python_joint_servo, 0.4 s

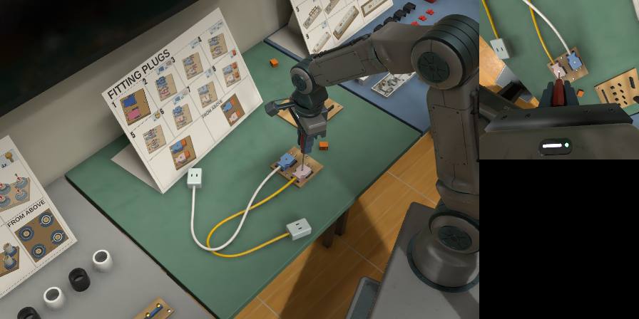R joints 7 14 -11 121 4 46 -66, 446 -115 882, 0 0 -100, 72 -70 0, 20. Torso joints 412. Base. Camera 147 788 1932, 30 -57 -76, -90 -44 -2
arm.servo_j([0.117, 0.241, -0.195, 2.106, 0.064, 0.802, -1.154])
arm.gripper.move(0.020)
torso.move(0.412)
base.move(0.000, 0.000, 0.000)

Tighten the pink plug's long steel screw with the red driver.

arm.servo_j([0.151, 0.241, -0.156, 2.114, 0.055, 0.792, -1.372])
arm.gripper.move(0.014)
